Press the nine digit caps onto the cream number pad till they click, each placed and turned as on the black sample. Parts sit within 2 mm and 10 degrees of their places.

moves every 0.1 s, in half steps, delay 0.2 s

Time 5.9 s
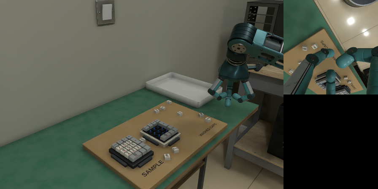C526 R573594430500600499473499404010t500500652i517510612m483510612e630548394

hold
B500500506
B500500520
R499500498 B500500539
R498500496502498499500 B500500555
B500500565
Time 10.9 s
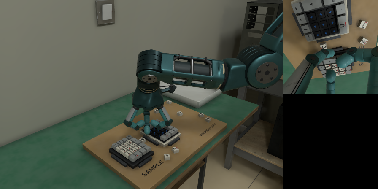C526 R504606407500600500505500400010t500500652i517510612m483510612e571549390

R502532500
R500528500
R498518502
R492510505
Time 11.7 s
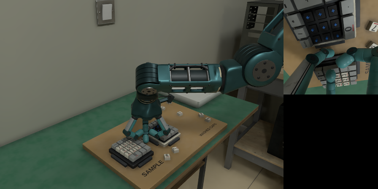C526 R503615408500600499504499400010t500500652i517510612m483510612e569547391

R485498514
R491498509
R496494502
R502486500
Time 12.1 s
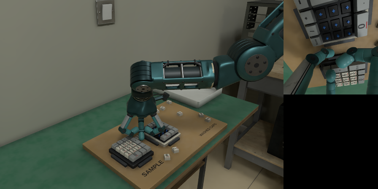C526 R500615411500600499504499400010t500500652i517510612m483510612e565545392

R504470498
R502458498
R500458498
R500466500
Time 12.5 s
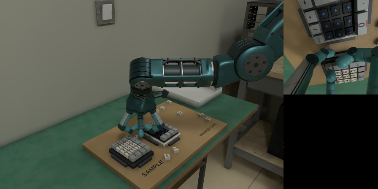C526 R499612412500600499505499400010t500500652i517510612m483510612e566545392

R500480500
hold
hold
hold
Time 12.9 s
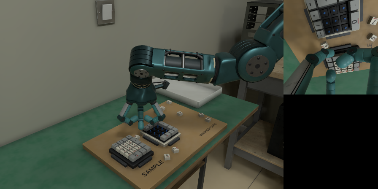C526 R499604411500600499505499400010t500500652i517510612m483510612e566545392

R504512500
R506524499502500500500
R506534499
R502536500
R500534500
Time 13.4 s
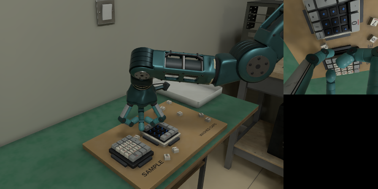C526 R500607411500600500505500400010t500500652i517510612m483510612e567546392

R498528500
R496516502
R492508505
R489502509
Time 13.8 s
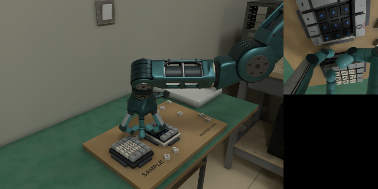C526 R500613411500600500505500400010t500500652i517510612m483510612e566545392

R483500512
R479500514
R479500514
R483500512
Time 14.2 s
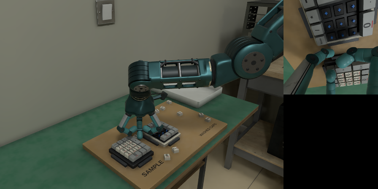C526 R498615413500600500505500400010t500500652i517510612m483510612e563543393

R489498507
R496492502
R502484500
R504472498
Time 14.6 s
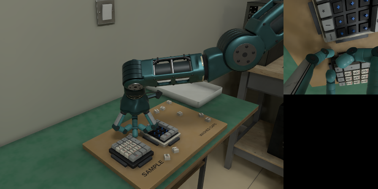C526 R495615415500600500505500400010t500500652i517510612m483510612e559539394

R504460498
R502458500
R500466500
R500480500
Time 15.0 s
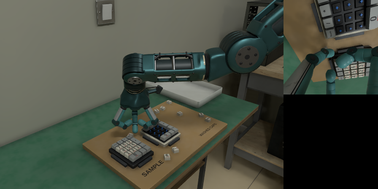C526 R495609415500600500504500400010t500500652i517510612m483510612e561541394

R500492500
hold
hold
Rt500496502i501500504m499500504
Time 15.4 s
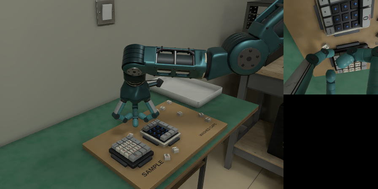C526 R495604415500600500505500400010t500500652i517510612m483510612e562541394

Rt500476508i509505522m491505522
Rt500452508i530517538m470517538
Rt500435501i544525533m456525533
Rt500445494i545526516m455526516
hold
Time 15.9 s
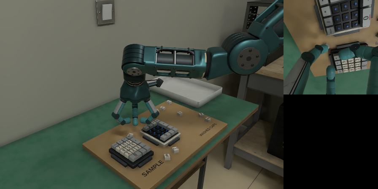C526 R495604415500600500505500400028t500485658i522513628m478513628e561541394

Rt500483494
hold
hold
R500494504500508502500t500510500i496497500m504497500
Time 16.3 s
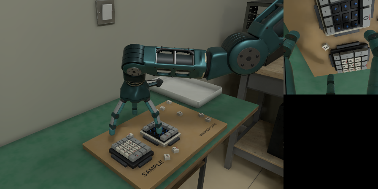C526 R495604415500600500505500400148t500420654i572542653m428542653e561541394

R499488510500520504500t500515500i491495500m509495500
R498488522501538506500i491495500m509495500
R497492530501554510500t500506499i491495499m509495499
R496494541500568514500t500504499i491495499m509495499
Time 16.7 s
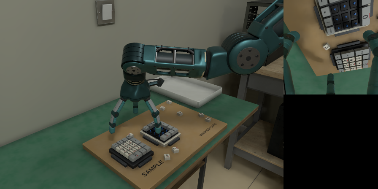C526 R495603416499600500498500400137t500426653i567539653m433539653e561541394

R495494547498578516500t500504500i491495500m509495500
R496494551496582519500t500505500i490494500m510494500
R496496551494584519500t500507500i489494500m511494500
R500496552492584519500t500508500i490494500m510494500
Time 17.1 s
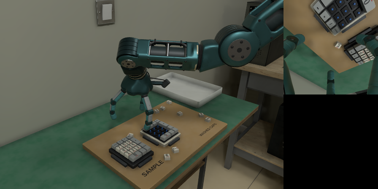C526 R494602424490599502455498411114t500434652i556532652m444532652e557537398

R502496552492584517500t500508500i490494500m510494500
R504496552490584515500t500508500i490494496m510494496
R506494552488582515500t500508501i490494492m510494492
R510494553486582516500t500508500i490494487m510494487
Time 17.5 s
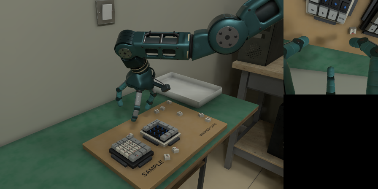C526 R493601434479598507413485452088t500443652i543525653m457525653e553531407

R516496553483582514500t500511496i489494488m511494488
R518496550483582514500t500512491i490494492m510494492
R521496548481582512500t500511488i491495497m509495497
R525500546481582510500t500512488
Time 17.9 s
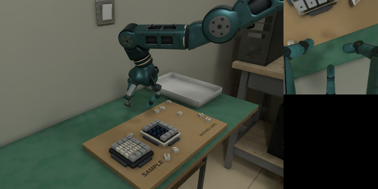C526 R495600444475596511403474503063t500452652i531518642m469518642e553527416

R527502547481582508500t500510493i496497500m504497500
R531504545479582506500t500508497
R533504543479582506500t500505499
R537504540481582506500t500504500
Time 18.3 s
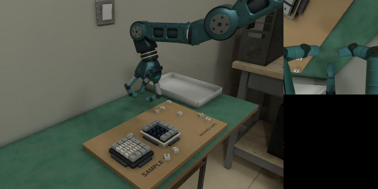C526 R500600455475596514429472565035t500470637i520512637m480512637e558528425

R538504538480584504500t500504500
R538504536480584502500
R540504534480582500500
R542502532482582500500
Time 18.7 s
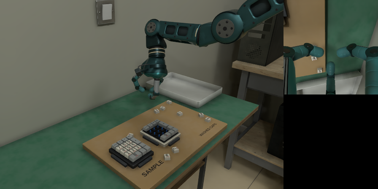C526 R506601462479597514472480594029t500476637i519511637m481511637e566532432

R542500532482582498500
R542502530481584496500
R541504528483584496500
R543508525485584494500
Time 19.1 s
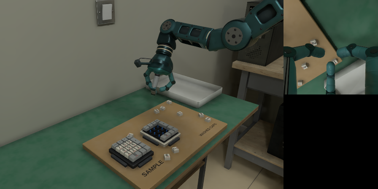C526 R516601470487599510537495593028t500478637i519511637m481511637e576538434

R543506525487582493500
R537504522489576493500
R530504519491566493500
R522504514495548494500
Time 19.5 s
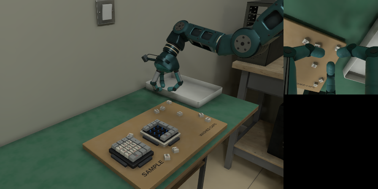C526 R524602475496600504583502556028t500478637i519511637m481511637e584544432

R513504509498530496500
R506504503
R502506502500504500500
R500516500
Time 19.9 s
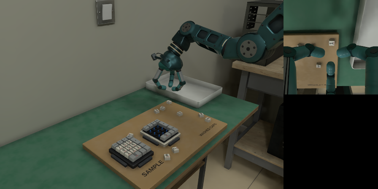C526 R529603478500600500597500523028t500478637i519511637m481511637e587546430

R500530498
R500536498
R500534500
R498522500
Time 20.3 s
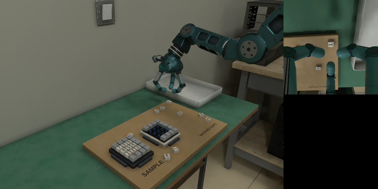C526 R530606478500600499598500521028t500478637i519511637m481511637e587547430

hold
R500500500
hold
hold
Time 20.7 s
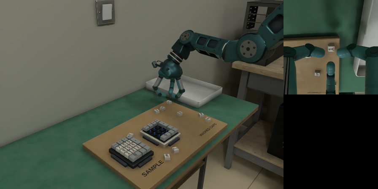C526 R530611478500600499598500521028t500478637i519511637m481511637e587546430

hold
R500514502
R500526502
R500530502502500500500
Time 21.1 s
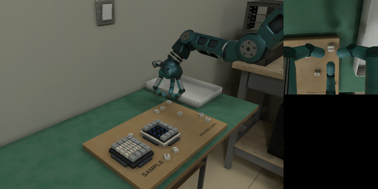C526 R530611478500600500598500521028t500478637i519511637m481511637e587546430

R500524502t500502500i498499500m502499500
R500518500t500502499i496498498m504498498
R498512500t500501500i499499500m501499500
hold
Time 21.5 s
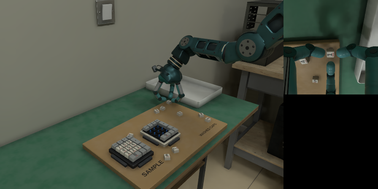C526 R530617479500600500598500521026t500479637i518511637m482511637e587546431

hold
hold
Rt500505500i496497500m504497500
hold
Rt500505500i495497500m505497500
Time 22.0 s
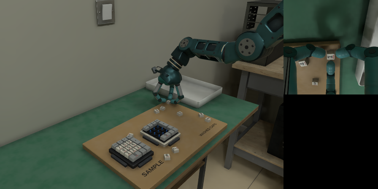C526 R529618479500600500598500521024t500479637i517510637m483510637e586545432

Rt500504500i495497500m505497500
Rt500500499i499499499m501500499
Rt500503497i495497496m505497496
Rt500506495i490494492m510494492
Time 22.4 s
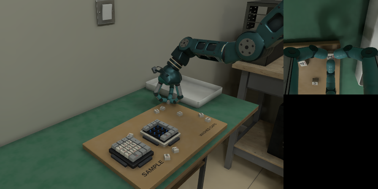C526 R529618479500600501598500521015t500484637i514508637m487508637e586545432

Rt500509494i487493490m512493490
hold
Rt500507495i489494491m511494492
Rt500506496i491495493m509495494
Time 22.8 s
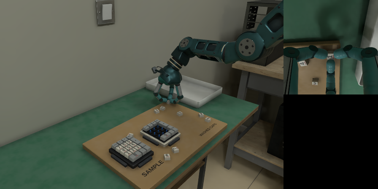C526 R530618479500600500598500521015t500484636i514508637m487508637e586545432

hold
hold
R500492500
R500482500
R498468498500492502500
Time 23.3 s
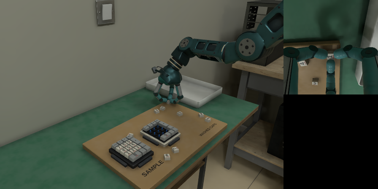C526 R530618479500600500598500521015t500484636i514508637m487508637e586545432

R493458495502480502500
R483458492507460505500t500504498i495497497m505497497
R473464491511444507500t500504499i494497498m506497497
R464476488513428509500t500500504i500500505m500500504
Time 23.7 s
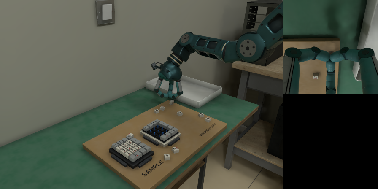C526 R529612478499600501596501527001t500490633i507504632m493504633e587546431

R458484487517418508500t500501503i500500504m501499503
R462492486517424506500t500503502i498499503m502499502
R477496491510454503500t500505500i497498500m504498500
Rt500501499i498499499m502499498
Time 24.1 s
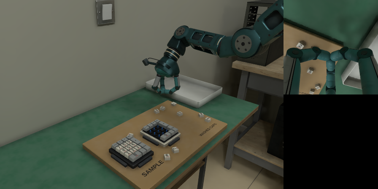C526 R522607476491599509573501569001t500490636i507504636m493504636e582542433

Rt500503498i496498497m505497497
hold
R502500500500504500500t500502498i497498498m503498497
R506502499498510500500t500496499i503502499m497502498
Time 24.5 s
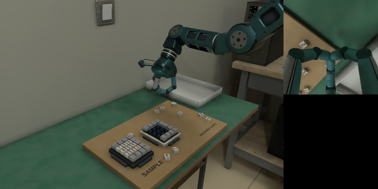C526 R519606475488599511557498582000t500491637i507504637m493504637e580540434

R516504498494524499500t500489501i510506500m490506499
R528506497490540497500t500487501i512507500m488507500
R536506496487554495500t500491499
R544510495485564494500
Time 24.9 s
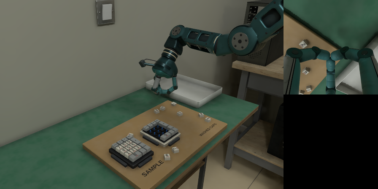C526 R520606475488599511561499579003t500489637i508505636m492505636e581542433

R544512495487566493500t500499499
R540514496489562493500
R530512497491550495500
R520510498495534494500
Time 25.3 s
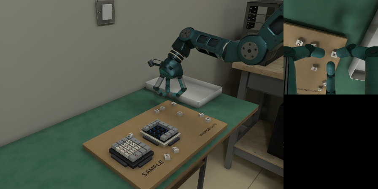C526 R528608474495600504587502550027t500478636i519511636m481511637e588548428

R512508499498518496500
R504506500
R500504500
hold
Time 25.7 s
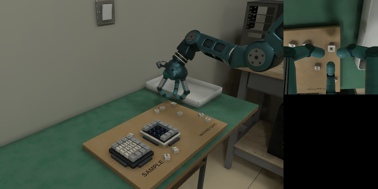C526 R534610473500600500598500520028t500478636i519511636m481511637e592551425

hold
hold
R500502500504488496500t500499500i501501500m499501500
R500506500505472489500
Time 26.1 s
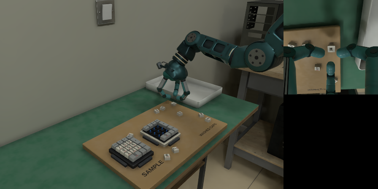C526 R534611473500600500598500519028t500478636i519511637m481511637e592551425

R500510500510446479500
R500514502515428472500
R500512500513436474500
R500508500508458483500
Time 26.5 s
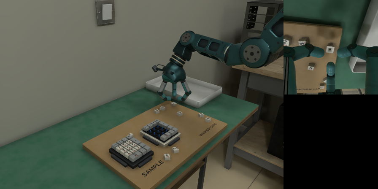C526 R534612474509599507589489544030t500477636i520512637m480512637e588549427

R500508500503480492500
R502514500
R502516500
R500516500
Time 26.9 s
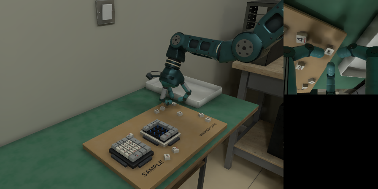C526 R534615474517597515573477565030t500477636i520512637m480512637e582545429

R498512500
R498508500t500503500i497499500m503498499
Rt500505501i496497500m505497500
R500502500
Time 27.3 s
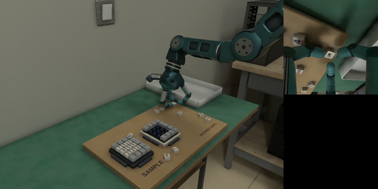C526 R534617474517597515573477565029t500478636i520512637m480512637e582544429

Rt500504500i495497500m504497500
Rt500504500i495497500m505497500
Rt500504500m505497500
Rt500500499i498499498m502499498
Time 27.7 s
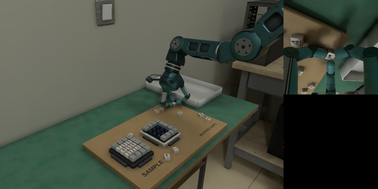C526 R534618474517597515573477564017t500483637i515509637m485509637e582544429

Rt500501498i496497496m504498496
Rt500503497i493496494m507496494
Rt500504497i492496494m508495494
hold
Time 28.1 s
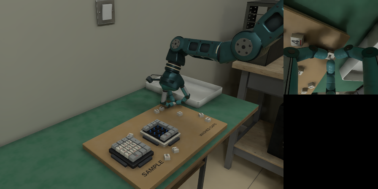C526 R535618474517597515573477564016t500484636i514508637m485508637e582544429

hold
R500488500
R500474498
R501458488498500502500
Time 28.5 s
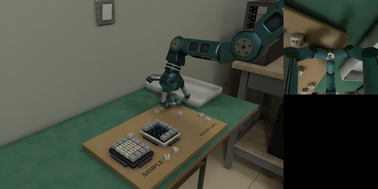C526 R535618474517597515573477564016t500484636i514508637m485508637e582544429

R503448473
R507450451494500505500
R510460426493500507500
R514476406491500509500
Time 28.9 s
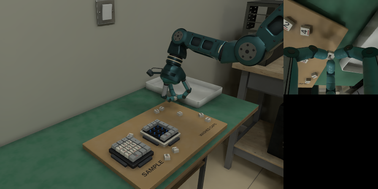C526 R535610472516598515573479565016t500484636i514508637m485508637e584547427

R516488394489500511500
R516498388487500511500
R514502388487500511500
R513504398489500509500
